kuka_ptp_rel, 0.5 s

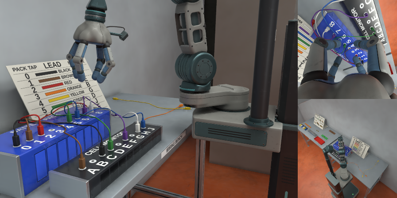R joints -51 -1 2 97 4 72 -51, 408 415 248, 12 11 -99, -16 98 9, 57, tips 0 -38 158, 38 0 158, 0 38 157, -38 0 157. Torso joints 593. Base. Camera -119 1043 360, 45 -87 -23, -89 -46 -1

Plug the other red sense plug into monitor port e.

PTP_REL {A1 11.49, A2 1.90, A3 0.09, A4 8.40, A5 -18.16, A6 1.41, A7 -22.76}
GRIP(57.2)
